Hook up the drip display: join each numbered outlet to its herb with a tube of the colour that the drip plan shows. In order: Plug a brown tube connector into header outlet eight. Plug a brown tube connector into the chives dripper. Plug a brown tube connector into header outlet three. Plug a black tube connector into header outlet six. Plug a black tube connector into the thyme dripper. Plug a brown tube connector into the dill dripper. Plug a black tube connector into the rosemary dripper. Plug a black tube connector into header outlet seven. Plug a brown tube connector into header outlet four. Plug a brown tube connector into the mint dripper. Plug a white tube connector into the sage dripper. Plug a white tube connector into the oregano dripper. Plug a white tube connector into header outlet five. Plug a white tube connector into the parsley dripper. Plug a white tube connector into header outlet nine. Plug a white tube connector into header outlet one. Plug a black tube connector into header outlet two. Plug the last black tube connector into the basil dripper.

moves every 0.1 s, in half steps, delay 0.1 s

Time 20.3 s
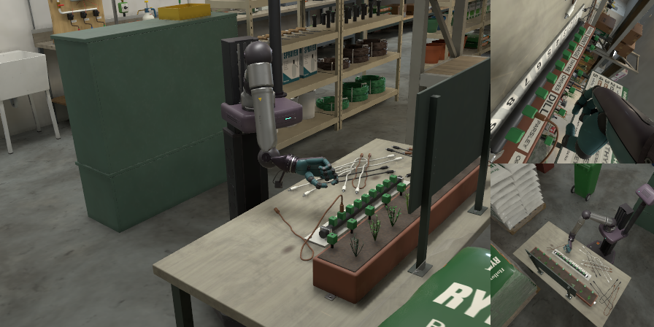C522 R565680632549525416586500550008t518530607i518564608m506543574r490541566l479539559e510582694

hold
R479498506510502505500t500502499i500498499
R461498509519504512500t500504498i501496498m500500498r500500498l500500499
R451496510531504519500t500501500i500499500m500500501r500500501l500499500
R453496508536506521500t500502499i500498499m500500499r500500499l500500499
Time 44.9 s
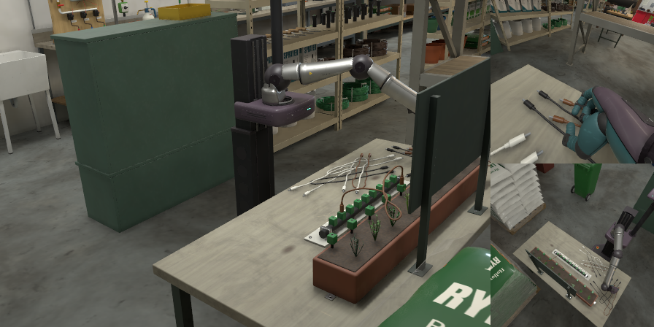C522 R673703767463590522551500586006t518532606i518562608m506543575r490540566l478539560e613612762

R478536522500488498500
R483532515
R491530509
R494526503500498500500
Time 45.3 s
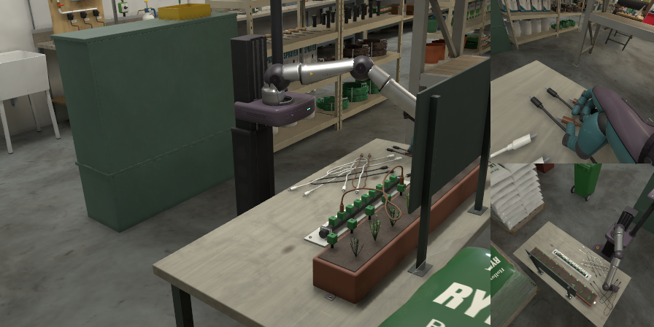C522 R670709771462591519545500589006t518532606i518562608m506543575r490540566l478539560e614614765

R496522502
R498516500
R498510500
hold
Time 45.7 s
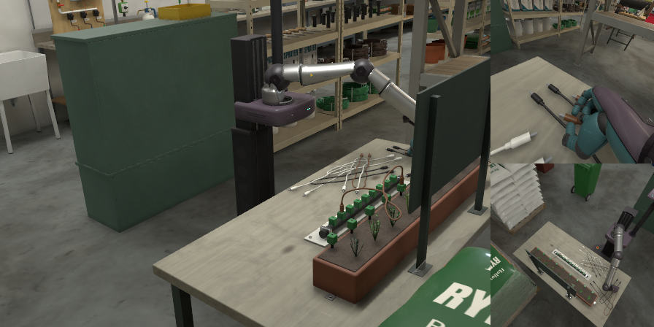C522 R669713771462591519544500590006t518532606i518562608m506543575r490540566l478539560e614617765

Rt498499501
hold
Rt497499502
hold
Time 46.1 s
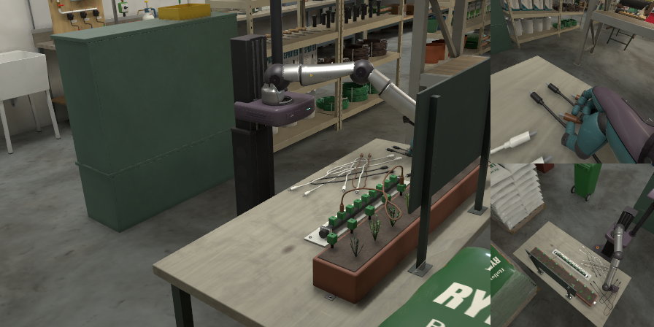C522 R670713771462591519544500590006t519532605i518562608m506543575r490540566l478539560e614617765

R496504502t496499502
R496500502t496499502i499500500
R496498502
Rt496499502e497498494
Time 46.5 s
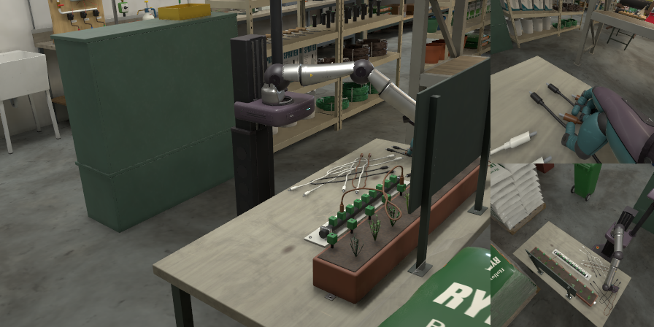C522 R670713771462591519544500590006t519532606i518562608m506543575r490540566l478539560e614617765

Rt496499502
hold
hold
hold
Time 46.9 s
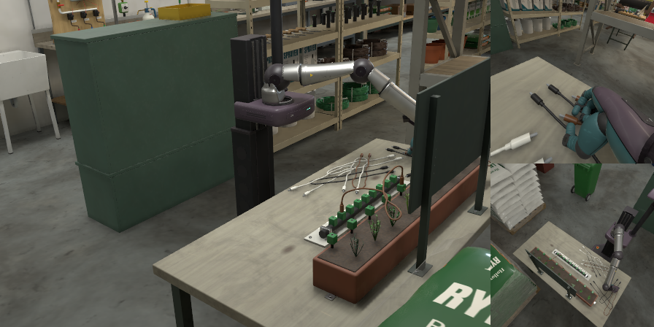C522 R669712771462591519544500590006t517532607i518562608m506543575r490540566l478539560e614616764

R500502502
R504502504
R505502508
R505502510t497500500
R505502512
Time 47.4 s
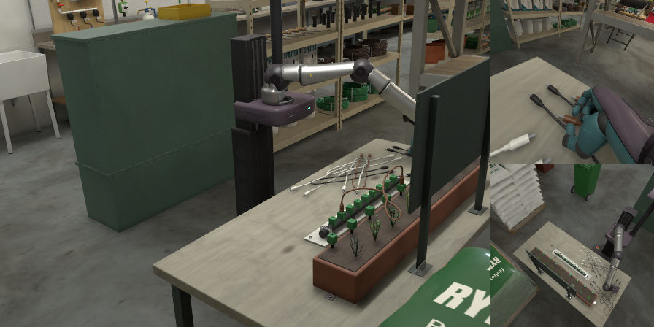C522 R670712772462591519544500590008t517530608i518562608m506543575r490540566l478539560e614617765

R503502514
R503502516
R503504516t498502499
R501510512
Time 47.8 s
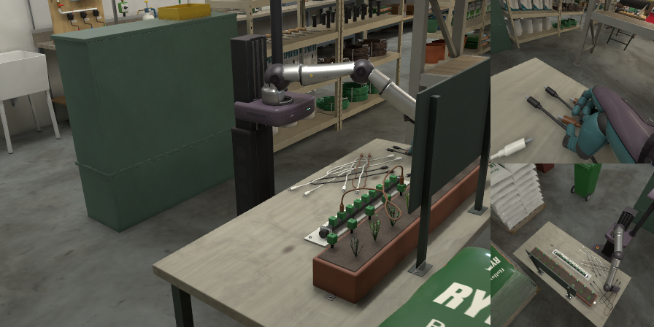C522 R671712773462591518544500590008t516530607i518562608m506543575r490540566l478539560e615617765

R499514510t499502499
R497514508
R498514506t499503499
Ri500501501
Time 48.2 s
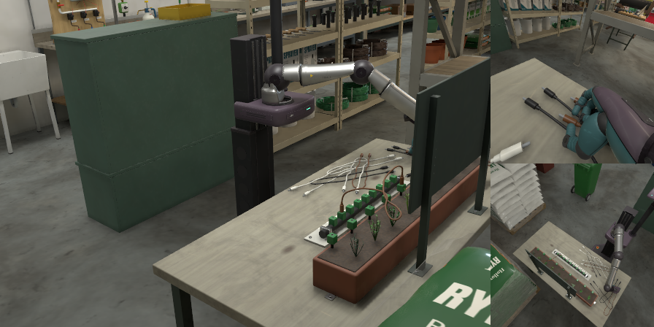C522 R672713774462591519544500590007t517531606i518562607m506543575r490540566l478539560e615618766

Rt499502500
hold
R496512504500500500500t498502501
Ri499502502
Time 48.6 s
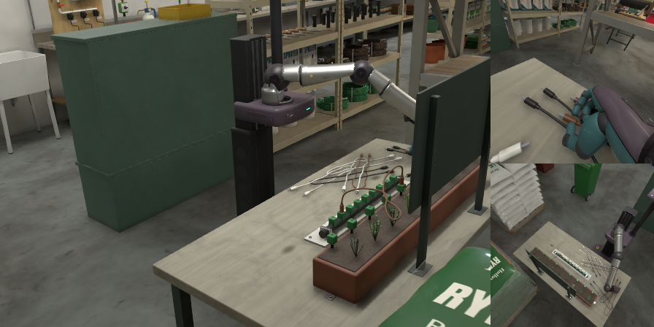C522 R672713774462591519544500590005t518532605i518561607m506543575r490540566l478539560e615618766

Rt498501502
hold
R496502506i499503502
R496484504
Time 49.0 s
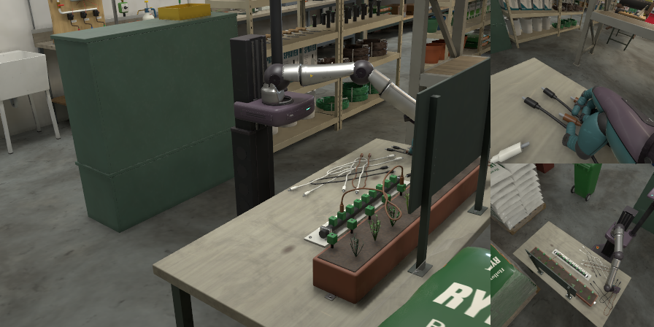C522 R672713774462591518544500590005t518532606i518561607m506543575r490540566l478539560e615618766

R502466498
R513450487i499502501
R522446476t501499500i500499500
R527452468t501499499i500498499
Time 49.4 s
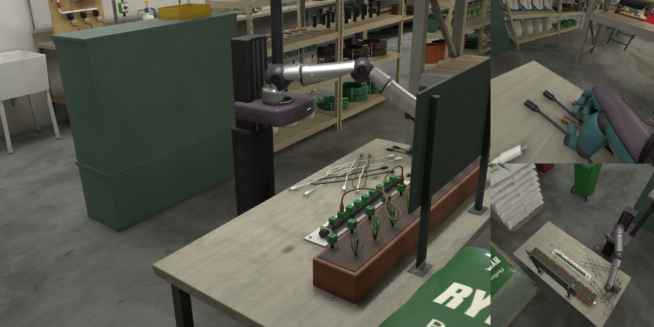C522 R673708774462591518544500590006t516533607i517564609m506543575r490540566l478539560e615615766

R522466474
R513480483
hold
Rt501500500
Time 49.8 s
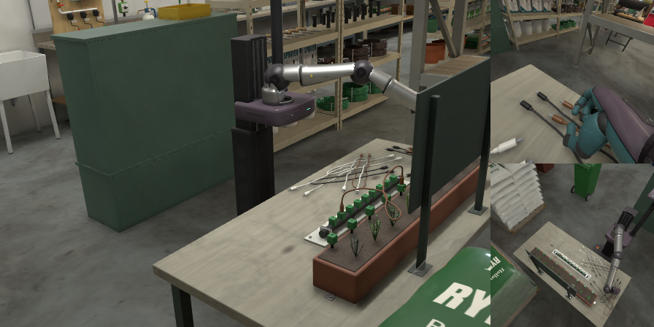C522 R677703770462591519544500590006t517532606i518563608m506543575r490540566l478539560e614618764

hold
hold
R483508511502508500500
R470520522502514500500
R462528527500518500500
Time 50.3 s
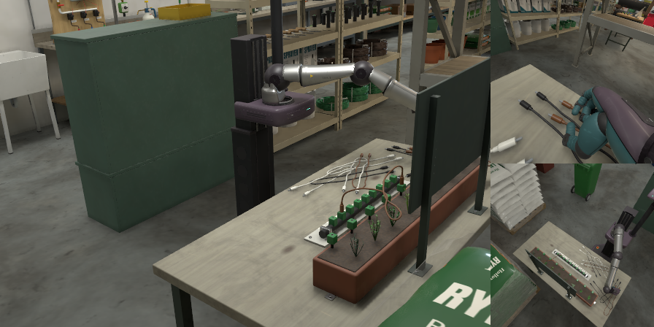C522 R677703770462591519545500589006t518532606i518563608m506543575r490540566l478539560e614618764

R466532523500514500500e496466502
R477530514500510500500e498490496
R485530507
R492524503
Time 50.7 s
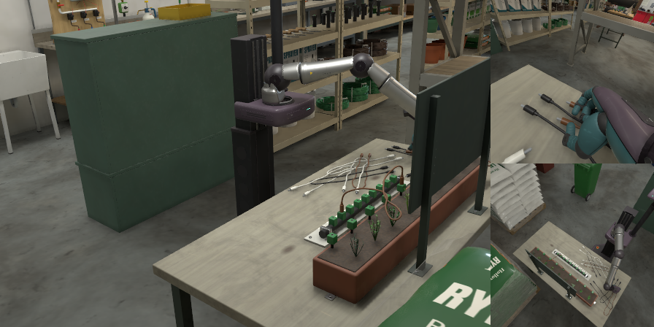C522 R672708774464590523552500585006t518532606i518563608m506543575r490540566l478539560e614611765

R494520501
R494512498
R495506494
R493500489
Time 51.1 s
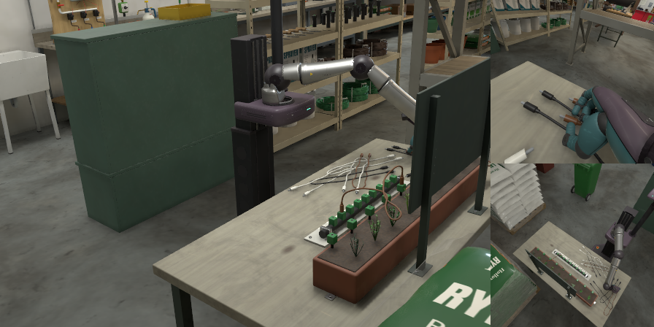C522 R671712774464590523553500585006t518532606i518563608m506543575r490540566l478539560e614613765

R491498487
R489498487
R489498487
R489498487
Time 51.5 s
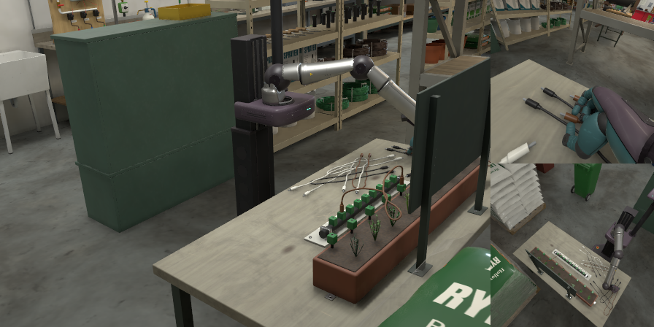C522 R670712772464590523553499585006t518532606i518563608m506543575r490540566l478539560e614613763

R489498487
R489498487
R489498487
R491500487
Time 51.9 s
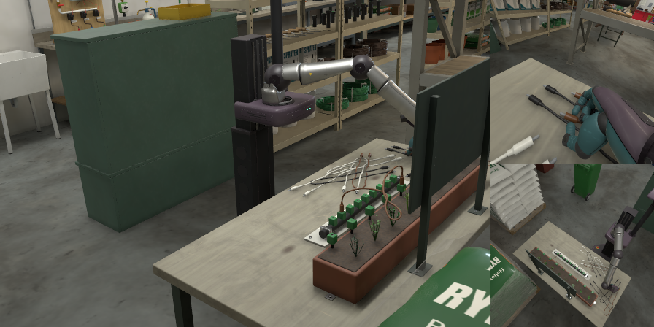C522 R669712770464590523553500585006t518532606i518563608m506543575r490540566l478539560e613612763

R491500489
R489500489
R489498489
R489498487
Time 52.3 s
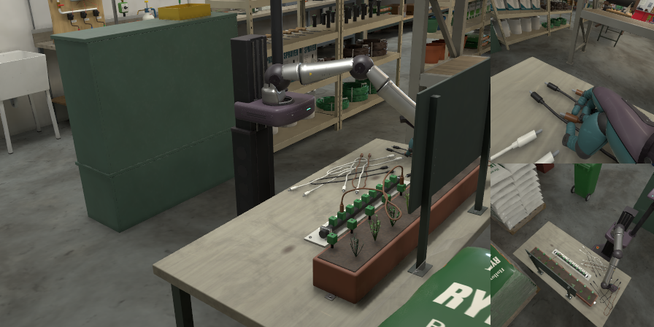C522 R668712769464590523553500585006t518532606i518563608m506543575r490540566l478539560e613612762

R491498487
R493498491
hold
R500498502
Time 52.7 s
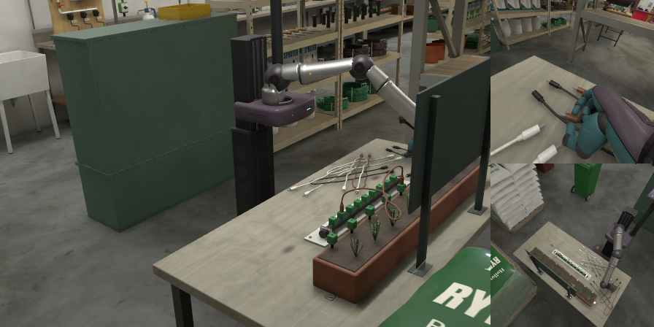C522 R667712767464590523553500585006t518532606i518563608m506543575r490540566l478539560e613612761

R501498508
R505498512
R505498512
R505498512
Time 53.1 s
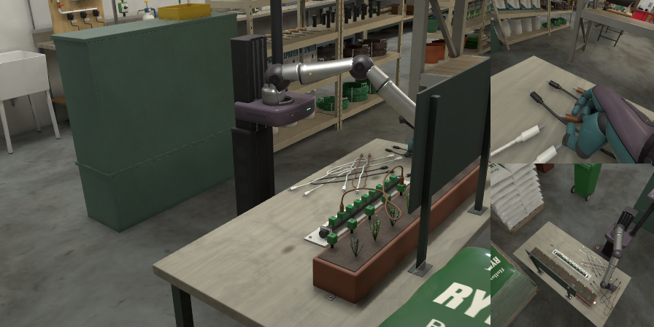C522 R667712767464590523553500585006t518532606i518563608m506543575r490540566l478539560e613612761

R505498512
R505498514
R505498512
R505498512
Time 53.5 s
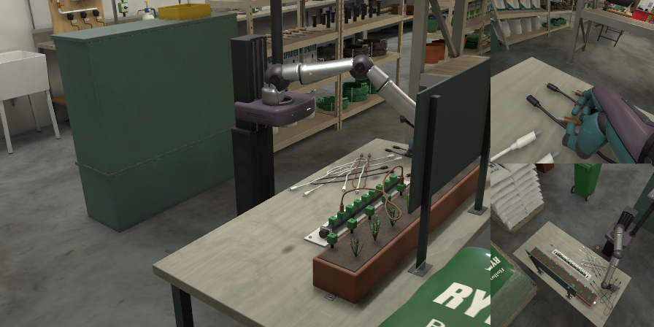C522 R668712770464590523553500585006t518532606i518563608m506543575r490540566l478539560e613612763

R505498512
R505498512
R505498512
R501498506
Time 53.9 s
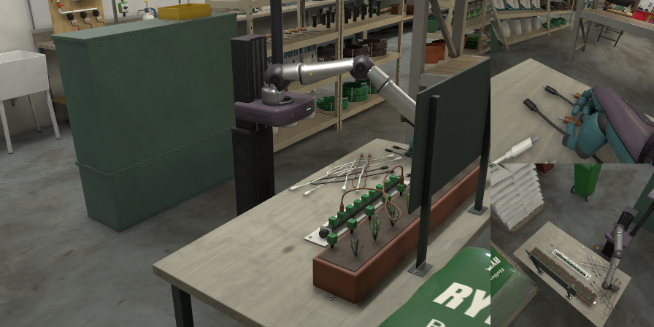C522 R670712772464590523553500585006t518532606i518563608m506543575r490540566l478539560e614613764

R498498500
R494504496
R494510496
R496510498
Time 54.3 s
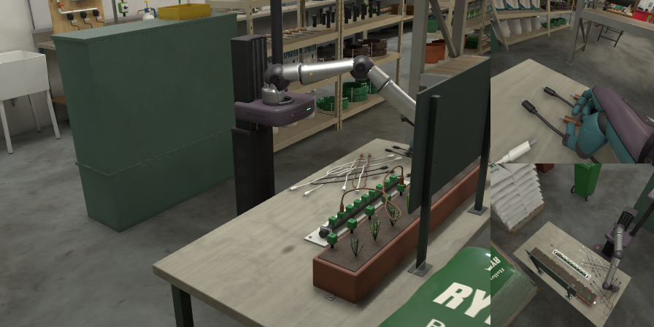C522 R670713772464590523553500585006t518532606i518563608m506543575r490540566l478539560e614613764

hold
hold
hold
R498500500t499500500
R498496500
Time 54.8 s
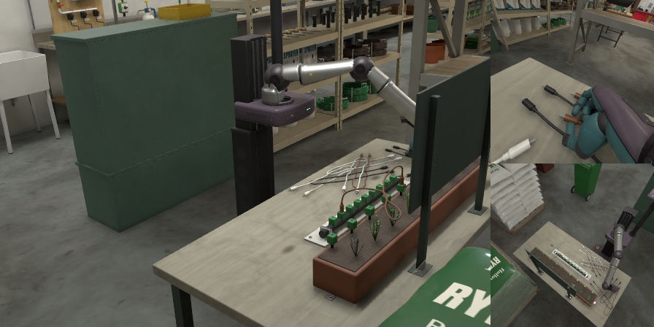C522 R670713772464590523553499585006t518532606i518562608m506543575r490540566l478539560e614614764

hold
hold
R496498500
hold
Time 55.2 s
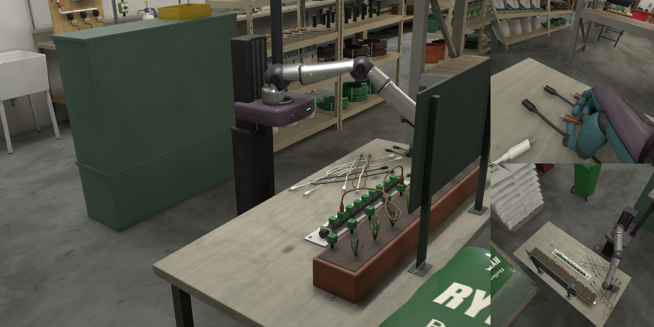C522 R670713772464590523553499585006t518532606i518562608m506543575r490540566l478539560e614614764

hold
hold
R500496504
R501496508498500500500
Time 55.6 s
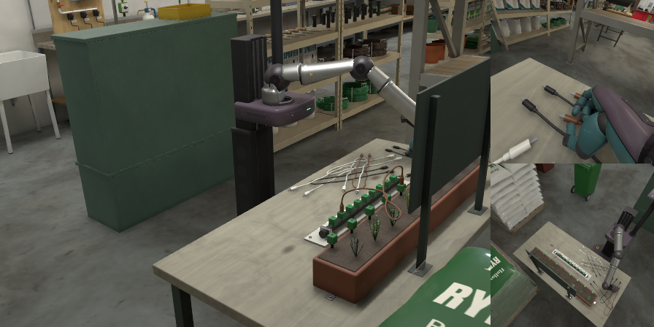C522 R670713772464590523553500585006t517532606i518562608m506543575r490540566l478539560e614613764

R503496510
R505496512
R505498510
R505498510
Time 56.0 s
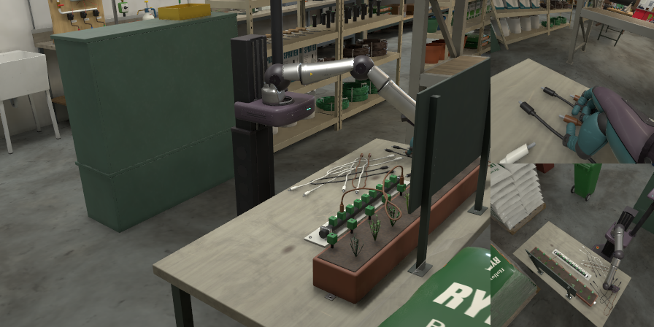C522 R671713773464590522553500585006t517532606i518562608m506543575r490540566l478539560e614613765

R505498510
R505498512
R503504508
R500508506
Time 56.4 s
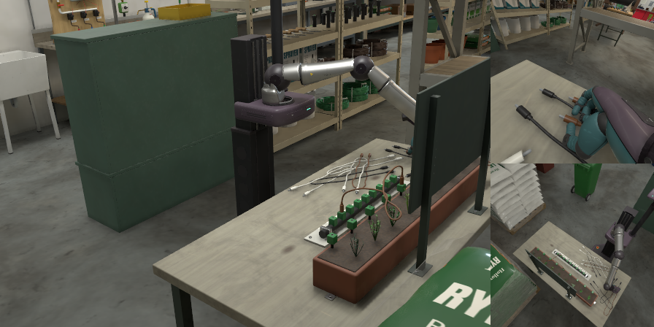C522 R672713775464591522553500585006t517532606i518562608m506543575r490540566l478539560e614614766

R498508502
hold
hold
Ri500501501
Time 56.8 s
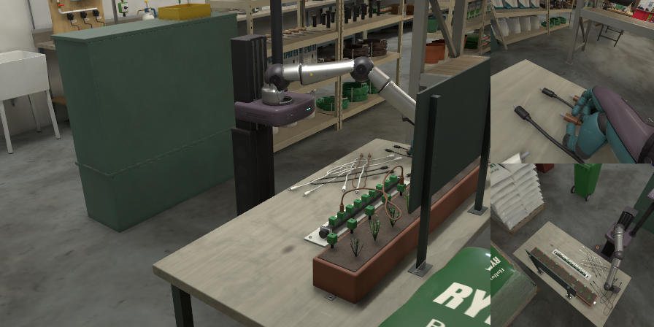C522 R672714776464591522553500585006t517532606i518562607m506543575r490540566l478539560e615615766

hold
Ri500502501
hold
Ri499502501
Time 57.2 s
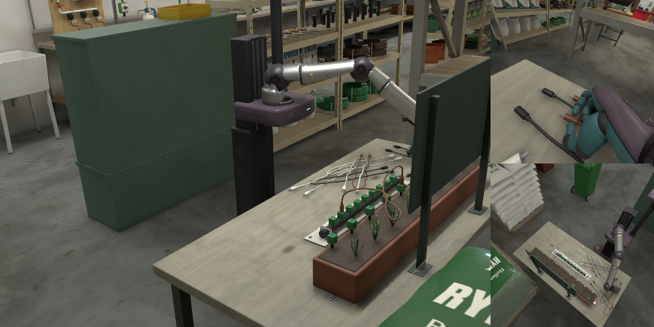C522 R672714775464591522553500585006t517532606i518562607m506543575r490540566l478539560e615615766

hold
R498498498t500499500
R498496498
R498496496
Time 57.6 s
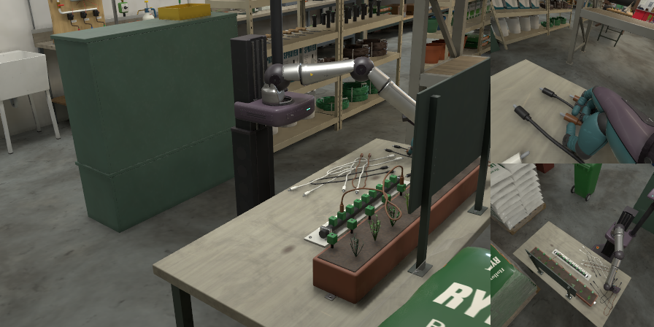C522 R672713775464591522553500585006t517531606i518562607m506543575r490540566l478539560e615615766

Ri499502501
Rt500501500
hold
hold
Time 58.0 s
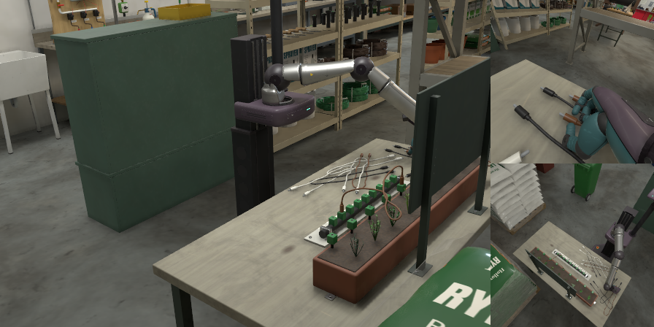C522 R672713775464591522553500585007t517531606i518563608m506543575r490540566l478539560e615615766

hold
hold
Rt500504500i500495500
Ri501495500
Rt500504500i501495500
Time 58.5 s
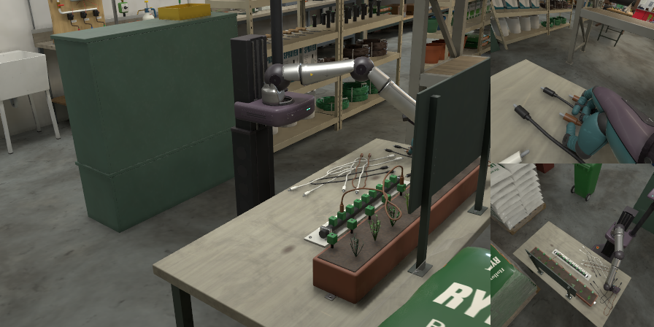C522 R672713775464591522553500585006t517532606i518563608m506543575r490540566l478539560e614615766

Ri501494499
Rt501503498i501494497m500500499r500500499l501500499
Rt501510494i502488493m500500497r500500497l501500498
Rt502517489i503483488l501500497
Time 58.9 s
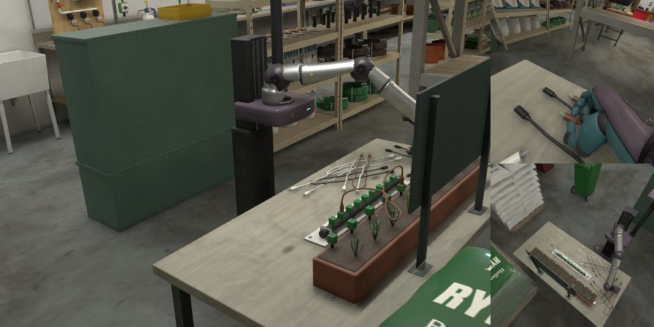C522 R673713775464591522553500585001t517535607i519558608m506543574r490540566l479539559e615615766

Rt502517490m500500497r500500497
Rm500500497r500500497l500500498
Rt502514492i502485491m500500497r500500497l500500498
Rt501509495i501489494m500500497r500500497l500500498
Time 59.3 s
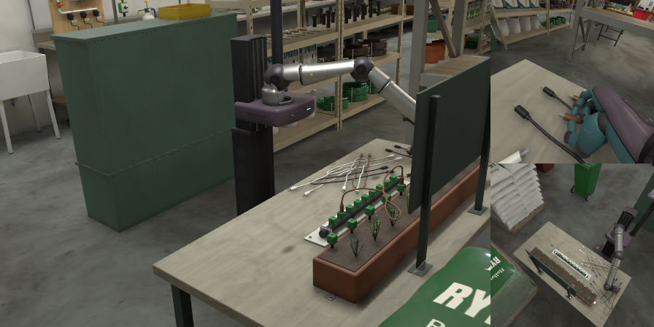C522 R673713775464591522553500585000t517536606i520558608m507543571r490540562l479540556e614615766

Rt501507496i501491495m500500497r500500497l501501498
Rm500500497l500501498
Rm500500497r500501498l500501498
hold
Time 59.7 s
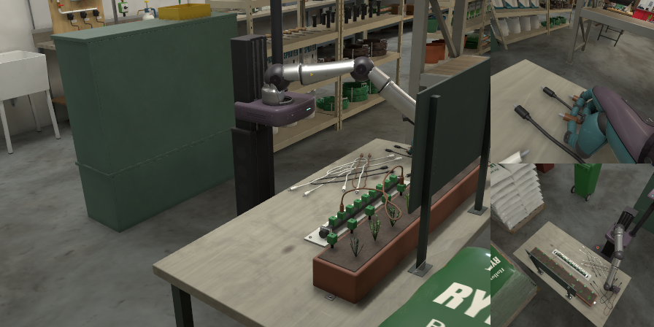C522 R672713775464591522553500585000t517536606i519558608m507544567r490540559l479540554e614615766

Rm500501497r500501498l500501498
hold
R496492502
R496480502m500501499r499502499
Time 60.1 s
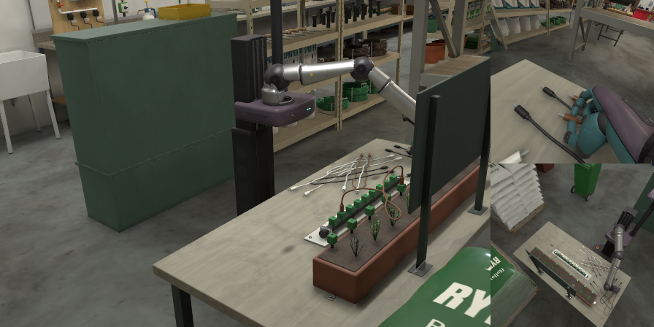C522 R672713775464591522553500585000t517536606i520558608m507544563r490541556l478542551e615615766

R498466502
R498450500e494464498
R498436500
R498426500
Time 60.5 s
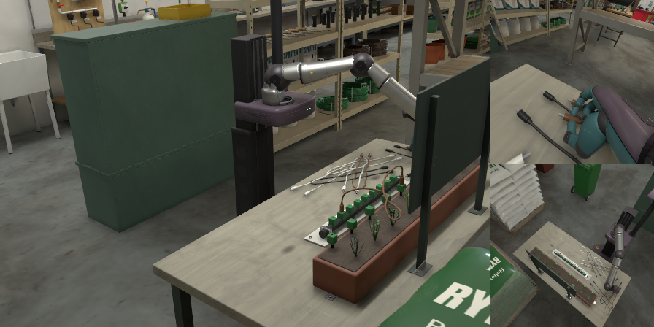C522 R672708775464591522553500585001t517536606i520558608m507545562r490543556l478542551e614611766

R498434500
R498456500
hold
hold
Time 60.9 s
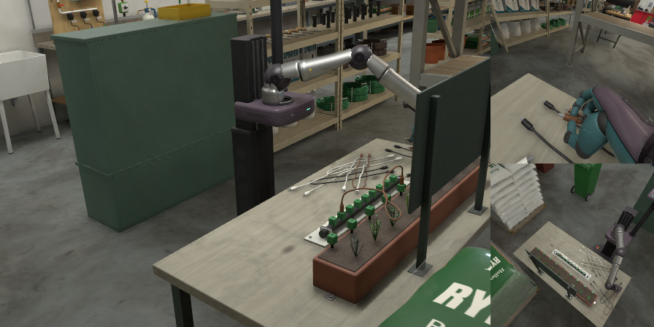C522 R672699775464591522553500585001t517536606i520558608m507545562r490543556l478542551e613603767

hold
hold
B500504500
B501516500
R498498502 B502530500
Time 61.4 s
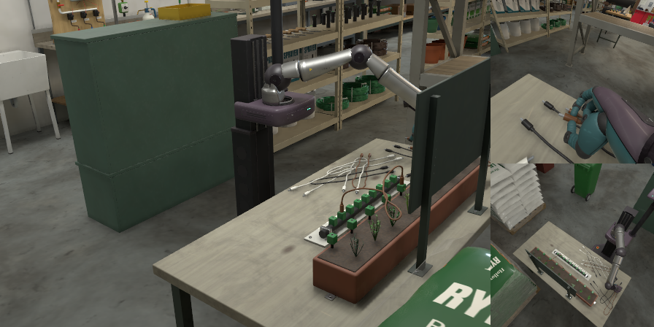C522 R673698775464591522553500585001t517536606i520558608m507545562r490543556l478542551e613603767

B502538500
B502537500
B501525500
R494496496
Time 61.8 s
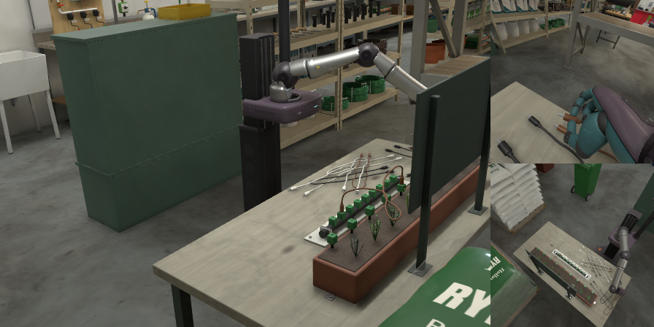C522 R683698786464590522553500585001t517536606i520558608m507545562r490543556l478542551e623603777

hold
hold
hold
hold
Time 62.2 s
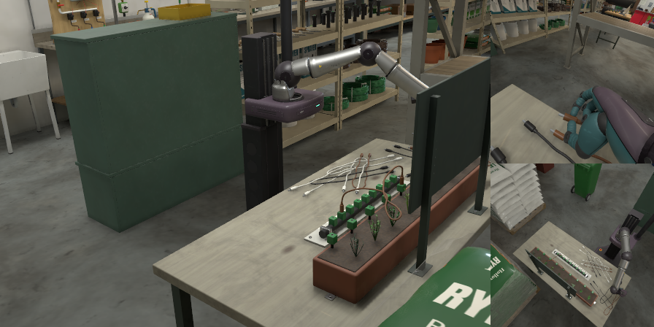C522 R684698786464591522553500585001t517536606i520558608m507545562r490543556l478542551e624602778

hold
hold
hold
R478492476
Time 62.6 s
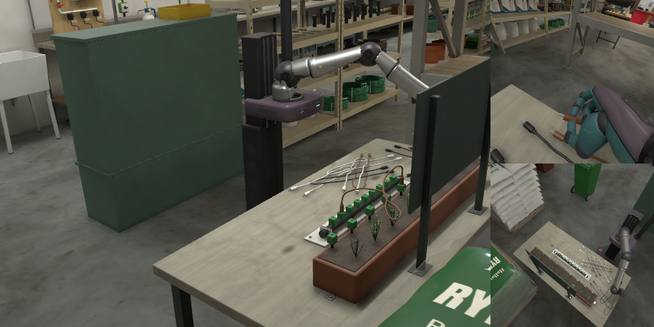C522 R684698787464591522553500585001t517536606i520558608m507545562r490543556l478542551e624603779

R460488451500502500500
R436480420500514500500
R424478405500526500500
R423476407500538500500
